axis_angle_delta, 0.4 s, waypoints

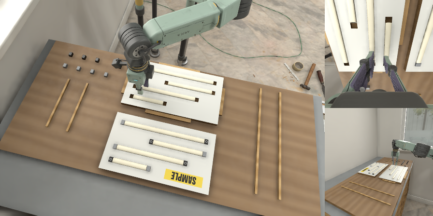R 659 85 85, 0 0 -100, 100 8 0, 25. Base. Camera 971 246 737, -36 -9 -93, -31 95 3

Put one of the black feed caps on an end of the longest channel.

position: -9.2 -13.7 -0.2; rotation: -0.54 0.83 -0.17 0.2; gripper: 3.0
base: 0.0 0.0 0.0
